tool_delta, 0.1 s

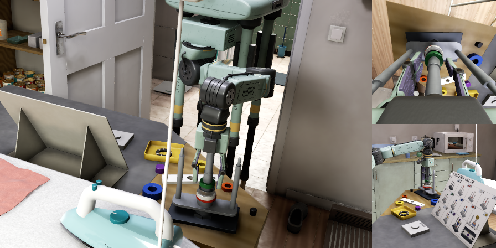R 110 632 1003, 0 100 0, -98 0 20, 54. Camera 760, 3 43 90, 100 -8 0

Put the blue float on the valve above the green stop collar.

R490500493
